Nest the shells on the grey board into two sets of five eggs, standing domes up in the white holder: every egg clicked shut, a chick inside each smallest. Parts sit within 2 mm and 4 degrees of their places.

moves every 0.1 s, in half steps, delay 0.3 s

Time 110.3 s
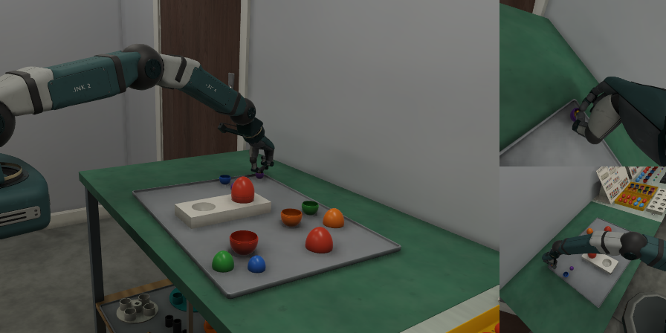C516 R509600592500600500566500575000t518535607i519553608m507544567e438516506

Ri499507500m500500505
Rt500501500m500500505
R500496500
R500490500i499500500
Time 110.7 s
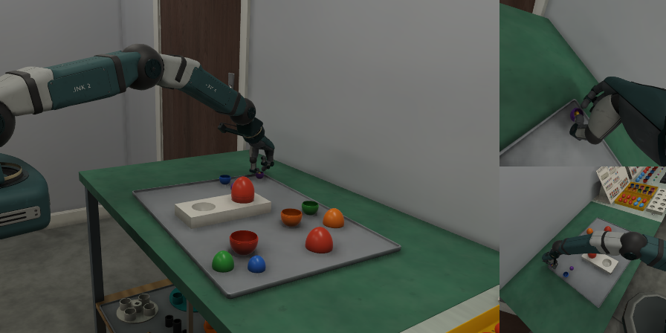C516 R509600592500600500566500575011t518528607i519564608m507543570e438516506

R500482500
R500472500
R500472500
R500480500
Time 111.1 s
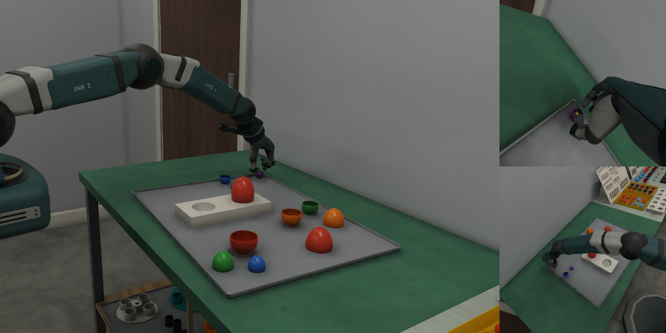C516 R509599592500600500566500575010t518529607i518565608m507543574e438515506

R500488500
hold
hold
hold
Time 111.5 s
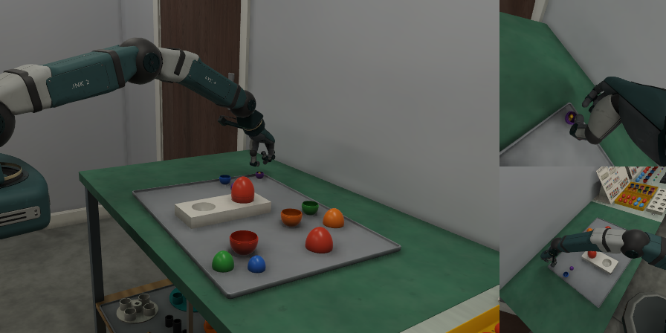C516 R509594592500600500566500575010t518529607i517565608m507543574e437512505

hold
Rt500497504i500504506m499500505
Rt500487513i499515514m499504521
Rt501472517i500529516m498525542
Rt500469513i506534509m500549544
Rt498473505i505521503m500557529
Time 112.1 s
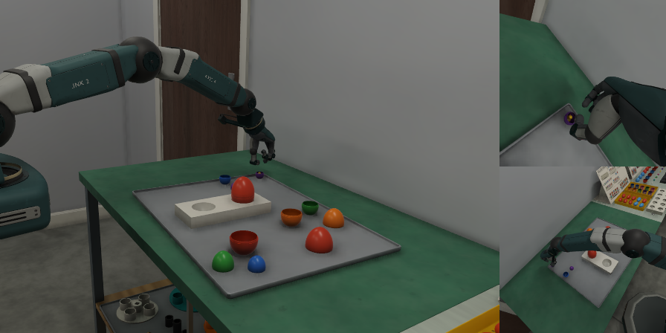C516 R509594592500600500566500575013t518527609i517568612m506543577e437512505

Ri506508499m502536509
Rt497492498i503503499m501520500
Ri502503499
Rt499504501i501499500m501496500
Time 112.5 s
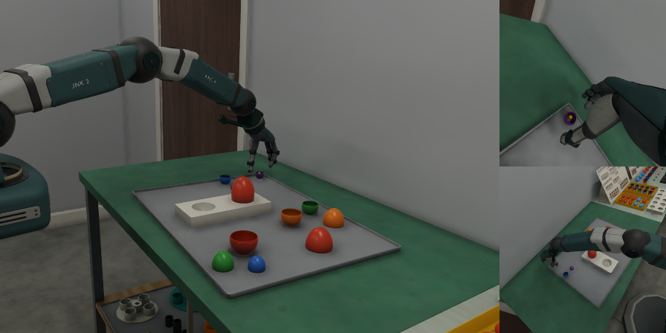C516 R509594592500600500566500575090t517493624i521603625m505594626e437512505

R499492498t500517501i500485501m500487500
R496480493
R487470480t500513500i500488500m500488500
R476468465t500512500i500489500m500488500
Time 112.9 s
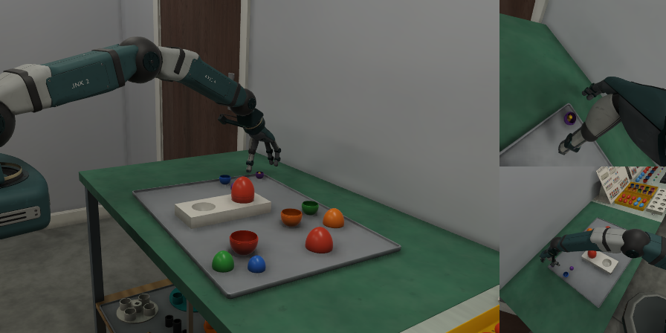C516 R509593592500600500566500575090t515494624i524599625m506598625e437512505

R462474446t499514500i500488500m500488500
R451482429498502501500t500514500i500488500m500488500
R446492421t500511500i500488500m500488500
R446498421498502501500t500499500i500499500m500499500
